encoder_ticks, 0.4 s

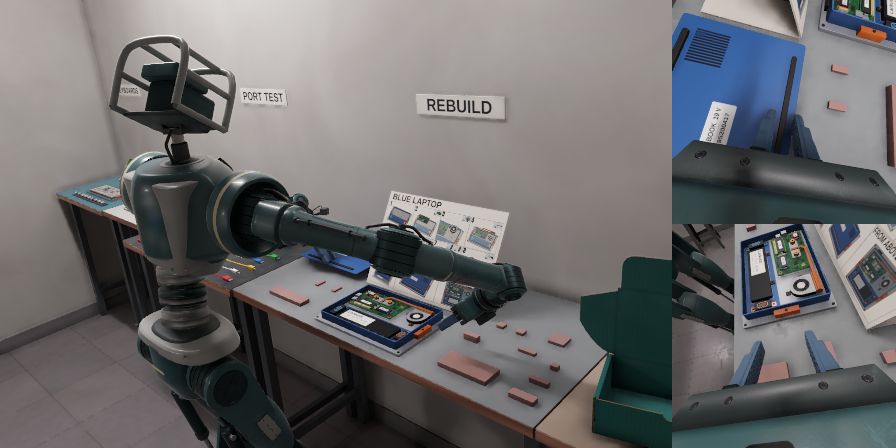R joints 64 72 -94 60 -35 80 -120, 402 -447 89, 0 74 -67, 100 -1 -1, 57. L joints 49 28 -50 56 -90 74 -80, 559 160 42, 0 -62 -79, -100 0 0, 23. Torso joints 449. Base. Camera -592 -1210 811, 62 71 -34, 72 -68 -11
2774,2869,977,2730,1650,2960,683,57,2610,2371,1475,2688,1020,2889,1136,23,449,0,0,2048

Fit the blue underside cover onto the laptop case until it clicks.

2775,2869,977,2730,1649,2960,684,57,2613,2367,1473,2679,1020,2892,1134,0,449,0,0,2048
